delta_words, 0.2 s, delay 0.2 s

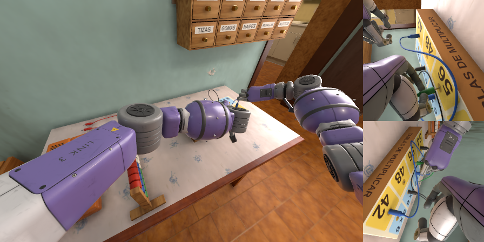R 309 334 518, -16 55 82, -98 0 -19, 11, tips 17 28 106, 18 65 107, 7 43 74, -10 40 66. L 145 385 465, -58 55 61, -72 0 -69, 0, tips 18 -35 107, 18 -55 109, 7 -46 63, -10 -44 55. Base. Camera 470, 0 69 72, 100 0 0

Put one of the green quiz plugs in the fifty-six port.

R right 0 close 1t500500500i500500500m500500500r500500499 L right 2 down 6 near 2 tipaway 2 tipleft 1 close 1t502488493i503513491m500500500r500501500 B500500500
